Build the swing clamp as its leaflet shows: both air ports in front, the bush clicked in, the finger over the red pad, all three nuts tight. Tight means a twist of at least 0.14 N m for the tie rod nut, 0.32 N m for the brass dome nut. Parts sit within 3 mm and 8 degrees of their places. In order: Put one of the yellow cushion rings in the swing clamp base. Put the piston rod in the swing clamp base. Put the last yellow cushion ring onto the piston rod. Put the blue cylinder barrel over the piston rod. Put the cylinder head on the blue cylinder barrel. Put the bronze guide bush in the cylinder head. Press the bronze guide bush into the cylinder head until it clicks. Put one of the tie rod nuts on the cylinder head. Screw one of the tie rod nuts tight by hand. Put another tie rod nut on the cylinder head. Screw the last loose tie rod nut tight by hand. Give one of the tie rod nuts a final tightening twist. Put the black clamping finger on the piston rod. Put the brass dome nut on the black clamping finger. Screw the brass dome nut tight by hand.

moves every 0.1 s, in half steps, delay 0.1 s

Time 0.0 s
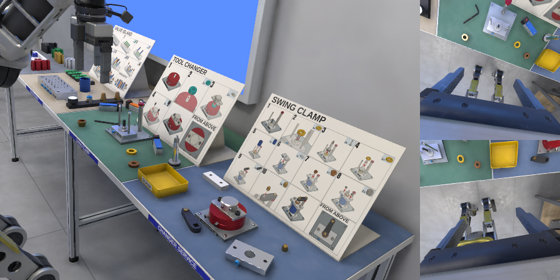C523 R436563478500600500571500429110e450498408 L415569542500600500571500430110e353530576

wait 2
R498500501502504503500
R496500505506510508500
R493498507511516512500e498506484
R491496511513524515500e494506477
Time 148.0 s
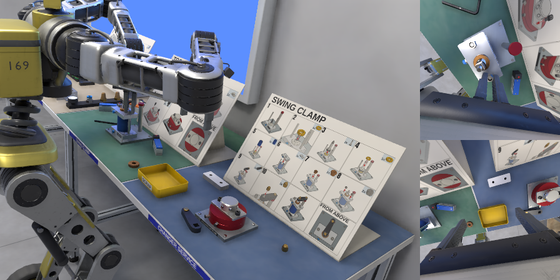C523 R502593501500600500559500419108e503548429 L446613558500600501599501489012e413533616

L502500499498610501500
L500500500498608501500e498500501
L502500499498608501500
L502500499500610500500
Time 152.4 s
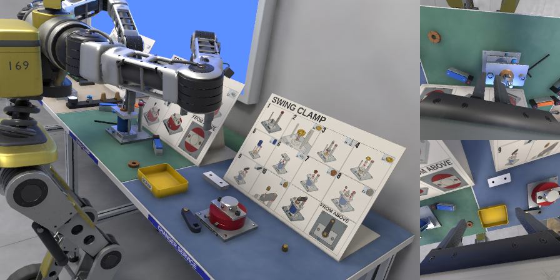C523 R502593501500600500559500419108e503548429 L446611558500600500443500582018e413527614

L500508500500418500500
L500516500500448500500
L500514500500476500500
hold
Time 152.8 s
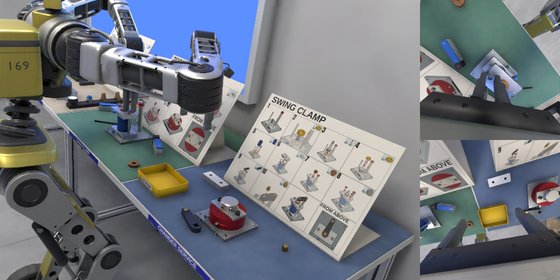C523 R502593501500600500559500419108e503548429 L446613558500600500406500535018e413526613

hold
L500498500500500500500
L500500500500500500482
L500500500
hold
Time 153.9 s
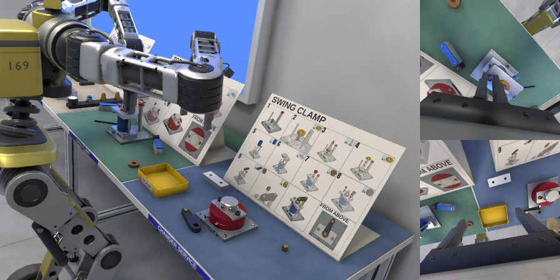C523 R502593501500600500559500419108e503548429 L446613558500600500414499551012e414527613

L502500499500608500500
L502500499500610500500
L502500499498610501500e498502504
L502500499498610501500
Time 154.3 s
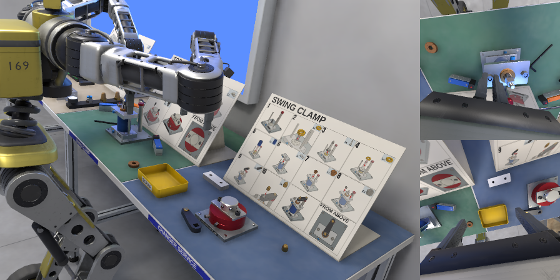C523 R502593501500600500559500419108e503548429 L446613558500600501477499597012e414528614

L502500499500610500500
L502500499500608500500e500502503
L502500499500608500500
L502500499498610501500
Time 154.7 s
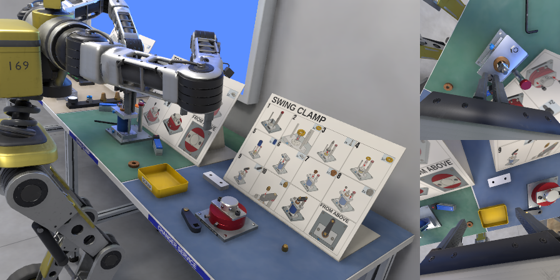C523 R502593501500600500559500419108e503548429 L446614558500600501554500584012e414528614

L502500499498610501500e500500500
L502500499498608501500
L500500500498608501500
L500500500497610500500
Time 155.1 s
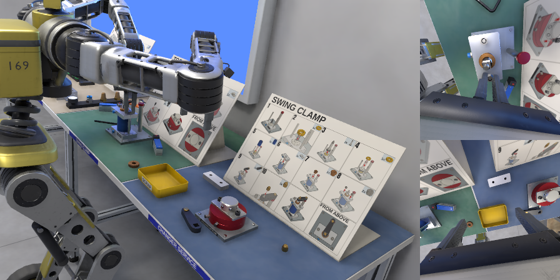C523 R502593501500600500559500419108e503548429 L446614558499600501598500519012e414529614

L500500500500610500500e500502500
L500500500500608500500
L502500499500608500500
L500500500498610501500e500502500
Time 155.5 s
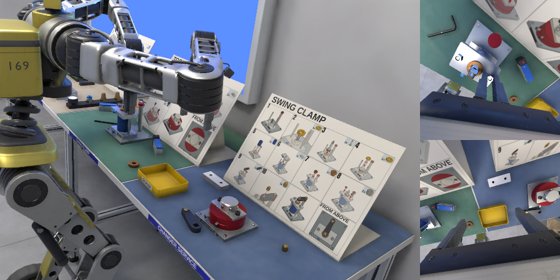C523 R502593500500600500559500419108e503548429 L446614558500600501582500443012e413530615

L500500500498610501500
L500500500500608500500
L500500500500608500500
L500500500500608500500e500502500
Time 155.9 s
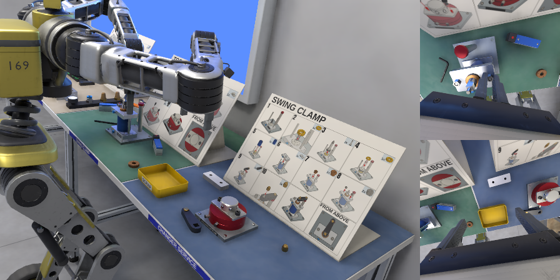C523 R502593501500600500559500419108e503548429 L446614558500600500515500401012e413531615

L500500500500610500500
L500500500500610500500
L500500500500602500500e500500500
L502500499500564500500
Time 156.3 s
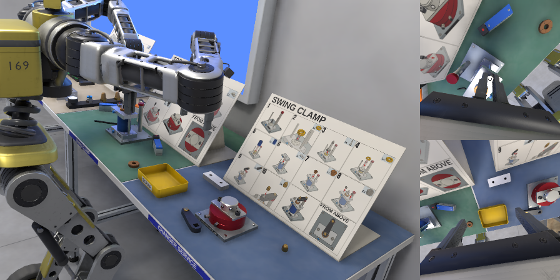C523 R502593501500600500559500419108e503548429 L446614558500600500440500420012e413531616

L500500500501524502500
hold
L500500500500500500500
L500500500500500500510
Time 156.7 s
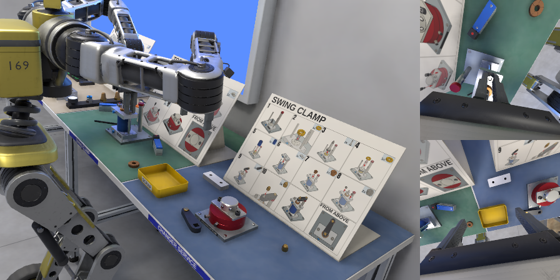C523 R502593501500600500559500419108e503548429 L446614558500600501426500433012e413531615

L502500499500500500506
hold
L500500500
L498498501500498500500
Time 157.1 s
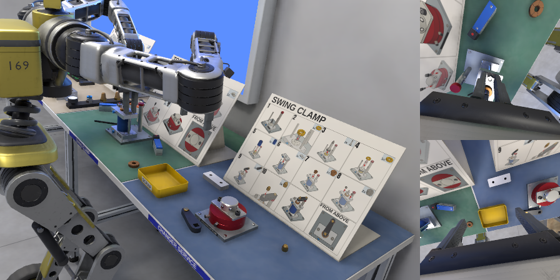C523 R502593501500600500559500419108e503548429 L446614557500600501426500433018e413531615

L498492501500484500500
L500484500500466500500
L500488500500436500500
L500494500500408500500e497490500
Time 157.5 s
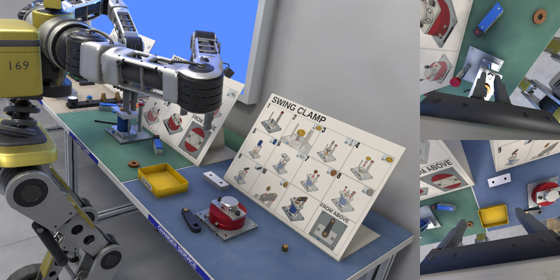C523 R502593501500600500559500419108e503548429 L446612558500600500439500421018e413530615

L500500500500396500500
L500500500500394500500
L500500500500394500500e500492497
L500500500502394499500
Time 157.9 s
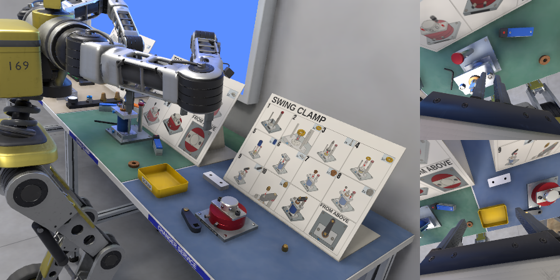C523 R502593501500600500559500419108e503548429 L446611558500600500510500401018e412529615

L500500500502394499500
L500500500500396500500
L500500500500396500500e500492497
L500500500500394500500
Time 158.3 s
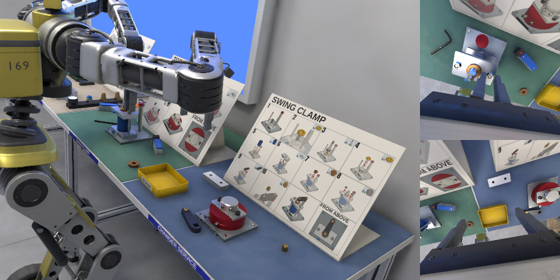C523 R502593501500600500559500419108e503548429 L446611558499600500577501436018e413528615

L500500500500394500500
L500500500502394499500e502492496
L500500500502394499500
L502500499500394497500
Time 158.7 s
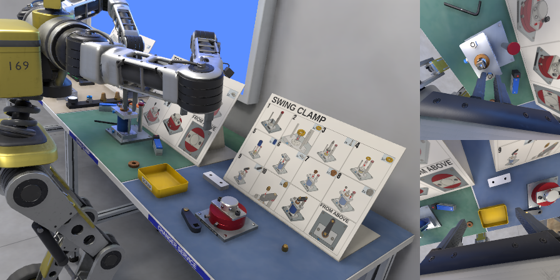C523 R502593501500600500559500419108e503548429 L446611558499600501600500509018e413526614

L500500500499394498500e499490496
L500500500500394500500
L500500500500394500500
L500500500500394500500
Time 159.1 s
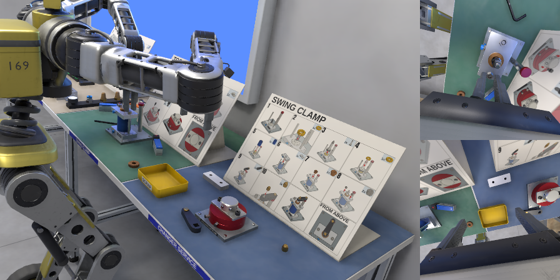C523 R502593501500600500559500419108e503548429 L446611558500600500564500577018e413524613

L500500500500394500500e501490494
L500502500500400500500
L500508500502422499500
L500516500502450499500
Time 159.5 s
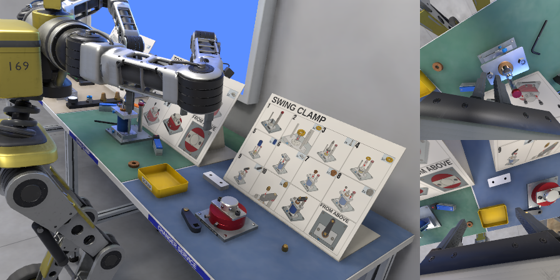C523 R502593500500600500559500419108e503548429 L446612558500600500495500600018e413523612

L500514500500476500500
hold
hold
L500498500500500500500
L500500500500500500482
